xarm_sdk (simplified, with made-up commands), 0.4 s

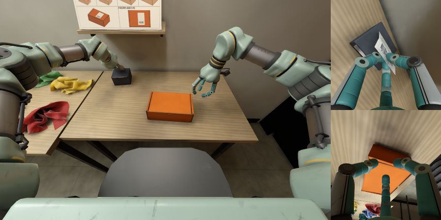R 544 -178 135, 2 20 -98, -97 25 4, 35, tips 0 -26 147, 22 13 147, -22 13 146. L 778 320 151, 70 9 -71, 70 9 71, 0, tips 0 9 145, 5 -2 145, -4 -1 146. Base. Head 0 50. Camera 104 0 517, 64 0 -77, 0 -100 0
right.set_servo_cartesian([544.2, -178.4, 135.2, 177.9, 11.6, -105.2])
right.set_gripper_position(211)
right.move_thumb(0.0, -25.9, 146.7)
right.move_index(22.2, 12.6, 146.5)
right.move_middle(-22.2, 12.7, 146.5)
left.set_servo_cartesian([778.2, 319.7, 151.2, 134.9, -0.2, 97.2])
left.set_gripper_position(0)
left.move_thumb(0.0, 8.6, 144.8)
left.move_index(5.1, -1.5, 144.8)
left.move_middle(-4.2, -1.3, 145.9)
base.move(0.0, 0.0, 0.0)
head.move(0.0, 50.0)

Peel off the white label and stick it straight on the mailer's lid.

right.set_servo_cartesian([543.9, -178.5, 135.3, 178.0, 11.6, -105.3])
right.set_gripper_position(213)
right.move_thumb(0.0, -25.5, 146.2)
right.move_index(22.6, 13.1, 146.6)
right.move_middle(-22.1, 12.5, 146.8)
left.set_servo_cartesian([741.8, 275.9, 201.3, 139.9, 0.0, 95.7])
left.set_gripper_position(261)
left.move_thumb(0.0, -20.0, 124.1)
left.move_index(-28.9, 16.6, 109.9)
left.move_middle(31.8, 18.7, 107.9)
head.move(-0.1, 50.0)
